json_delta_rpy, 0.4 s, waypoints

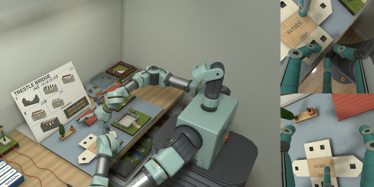R 571 104 87, 47 16 -87, -61 -66 -45, 142, tips 0 -82 147, 71 41 147, -71 41 147. L 394 169 61, 25 -56 -79, -34 -81 47, 32, tips 0 24 147, 21 -12 147, -20 -12 147. Base. Camera -225 998 1134, 42 -71 -57, -84 -54 5

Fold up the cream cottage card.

{"right": {"position": {"x": 0.5, "y": 1.1, "z": -22.2}, "rotation": {"roll": 0.4, "pitch": -0.5, "yaw": 0.0}}, "left": {"position": {"x": 12.5, "y": 0.2, "z": -22.1}, "rotation": {"roll": 0.4, "pitch": 0.0, "yaw": -0.1}, "thumb": {"thumb_x": 0.0, "thumb_y": -0.2, "thumb_z": 0.2}, "index": {"index_x": -0.6, "index_y": -0.3, "index_z": 0.3}, "middle": {"middle_x": 0.0, "middle_y": 0.3, "middle_z": 0.3}}}
